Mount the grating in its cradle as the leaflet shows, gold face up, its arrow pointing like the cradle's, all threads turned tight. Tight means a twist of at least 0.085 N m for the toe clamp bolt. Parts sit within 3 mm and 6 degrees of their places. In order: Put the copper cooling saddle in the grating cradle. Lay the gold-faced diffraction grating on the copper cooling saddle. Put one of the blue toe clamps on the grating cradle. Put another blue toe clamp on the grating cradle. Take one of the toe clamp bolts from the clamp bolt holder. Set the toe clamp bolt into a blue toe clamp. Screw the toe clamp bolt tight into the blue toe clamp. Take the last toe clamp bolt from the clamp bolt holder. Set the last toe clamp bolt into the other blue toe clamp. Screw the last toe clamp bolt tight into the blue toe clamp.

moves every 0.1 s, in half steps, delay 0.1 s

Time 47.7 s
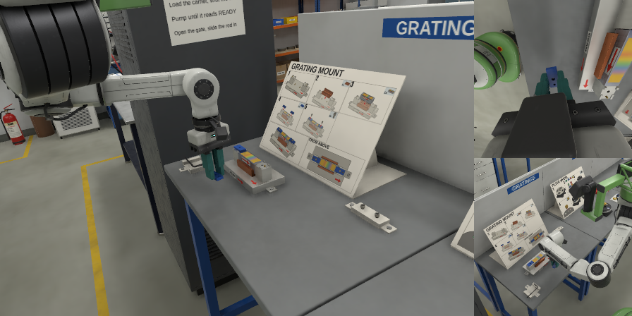C525 R481597439500600500582500557020e400530425

R610464523500520500500e602484557
R605472523500518500500e598484547
R593484519499514498500
R561502511499510498500
R528516505
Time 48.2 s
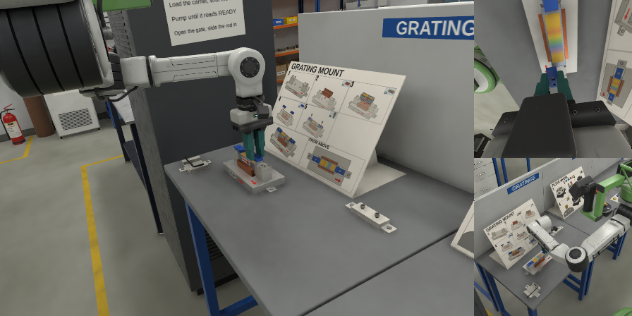C525 R506592444500600499589501545020e424527435

R508516503
R503508501502500499500
R500500500
hold
hold
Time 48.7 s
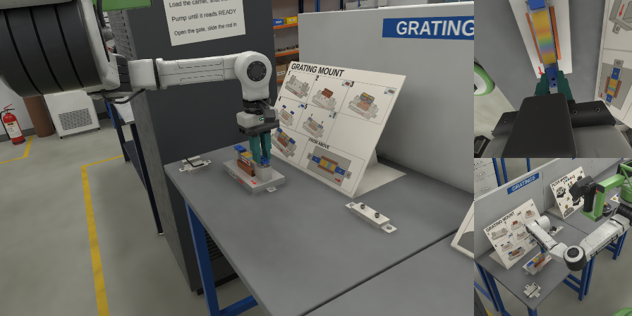C525 R507594444500600500590500544020e425529435

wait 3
R497502499
R497504499501500502500
R499508498
R500510500
R500512500
R500512500
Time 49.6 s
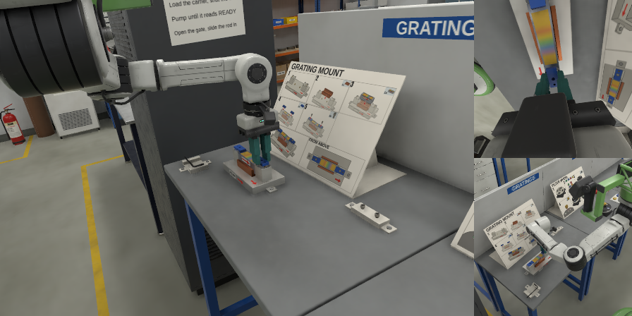C525 R507596444500600500590500544020e425530435

R500508500
hold
hold
R500502500500500500515
hold
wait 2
